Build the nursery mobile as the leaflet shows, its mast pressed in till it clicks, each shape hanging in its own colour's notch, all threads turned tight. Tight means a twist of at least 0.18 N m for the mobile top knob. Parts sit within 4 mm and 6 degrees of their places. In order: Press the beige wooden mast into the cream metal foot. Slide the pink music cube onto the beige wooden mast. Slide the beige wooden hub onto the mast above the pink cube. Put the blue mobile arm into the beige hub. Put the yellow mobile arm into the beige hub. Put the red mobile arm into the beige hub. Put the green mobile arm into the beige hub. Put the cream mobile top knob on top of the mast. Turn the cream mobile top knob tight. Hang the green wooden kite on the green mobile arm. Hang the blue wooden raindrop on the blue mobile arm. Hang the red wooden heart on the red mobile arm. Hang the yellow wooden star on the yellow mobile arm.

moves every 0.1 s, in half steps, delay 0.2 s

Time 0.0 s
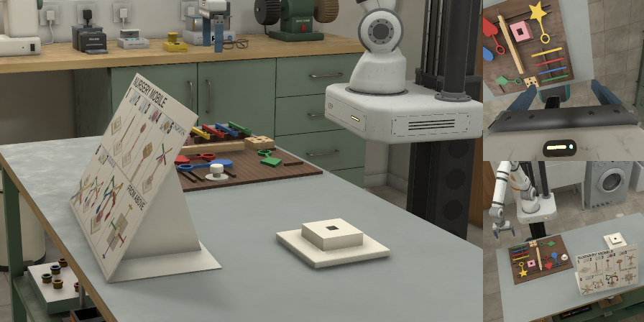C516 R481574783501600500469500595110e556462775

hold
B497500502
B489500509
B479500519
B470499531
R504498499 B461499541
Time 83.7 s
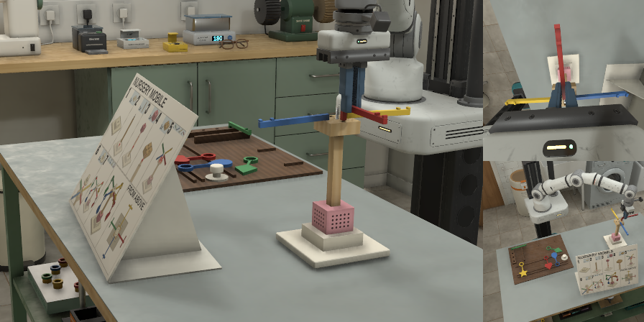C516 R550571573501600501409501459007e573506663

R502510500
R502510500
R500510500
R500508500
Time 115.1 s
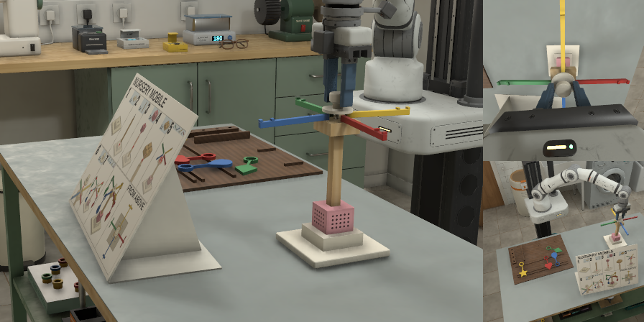C516 R545569583500600501566500425036e572495671

R500498500500464500489
hold
R502500500500506500500
R502500500500548500500
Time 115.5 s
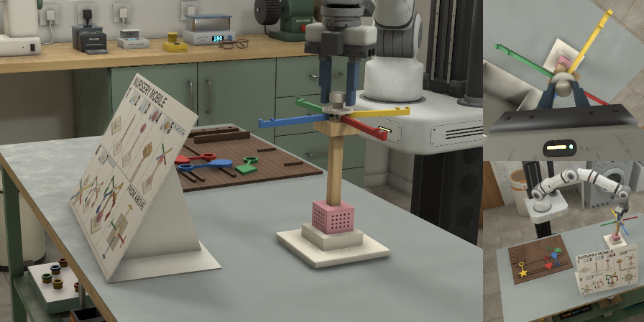C516 R545569583500600501588500452029e572495670

R500500500500588500500
R502500500500606500496
R502500500500610498500
R502500500498610498500
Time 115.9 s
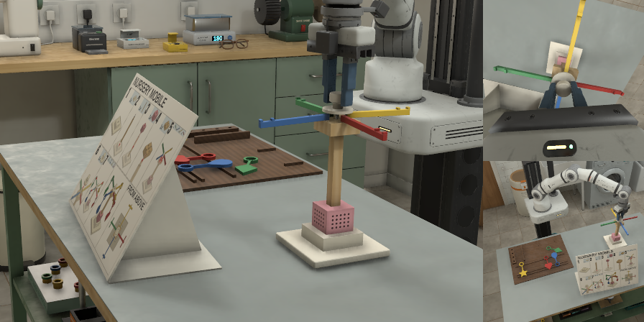C516 R545569583500600501551501414028e572495670

R502500500498610500500
R502500500500610500500
R502500500500610498500
R502500500500610498500
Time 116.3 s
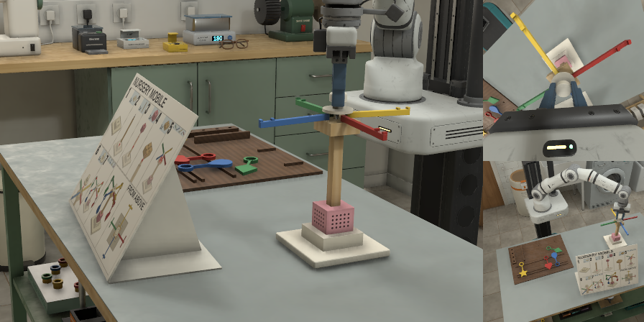C516 R545569583500600501472501404028e572495671

R502500500500612500500
R500500500500612500500
R500500498500610498500
R500498498500610498500
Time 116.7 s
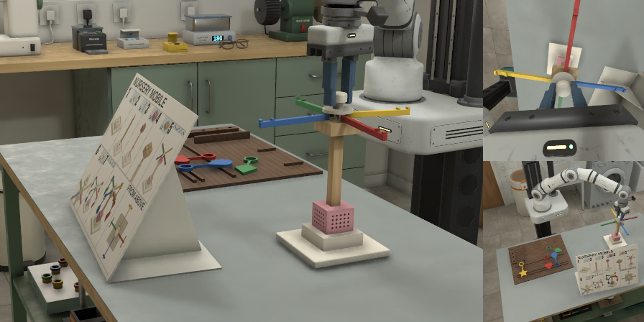C516 R545569583500600501416500446028e572495671

R502498500498610500500
R500498500498610500500
R500498500500610498500
R500498498500610498500
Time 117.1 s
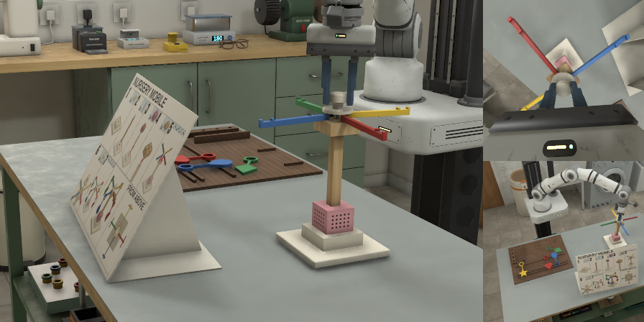C516 R545569583500600500406500534028e572495671

R500498500498610500500
R500498500498612500500
R500498500498612498500
R500498500498610498500
